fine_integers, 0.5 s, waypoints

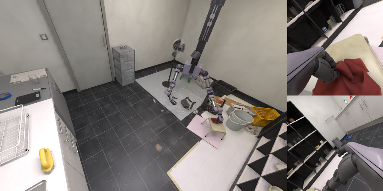R 639 -55 570, -6 97 -25, 100 6 0, 96, tips 15 -12 123, 26 105 124, 5 106 125, -16 106 122, -40 102 103. L 439 689 255, 0 0 -100, -75 -66 0, 2, tips 15 -35 125, 21 -53 126, 5 -52 126, -11 -47 122, -28 -49 110. Base. Camera 2016 -52 1747, -69 -29 -66, -43 90 6
63870,-5532,56979,-13427,-14260,-10348,9600,1501,-1206,12306,2592,10542,12444,500,10633,12532,-1610,10619,12174,-3972,10203,10318,43942,68889,25524,-28550,13017,12,225,1471,-3540,12490,2092,-5320,12648,500,-5211,12600,-1076,-4724,12208,-2839,-4866,10954,0,0,0

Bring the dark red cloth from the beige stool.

63835,-5583,56976,-13429,-14261,-10345,9600,1499,-1201,12307,2592,10539,12445,500,10631,12533,-1610,10615,12175,-3972,10200,10320,43795,68741,27535,-28554,13023,21,0,2089,-7579,10367,1891,-2907,11479,500,-4058,11977,-1029,-4709,12202,-2859,-4883,10951,-12,-3,1
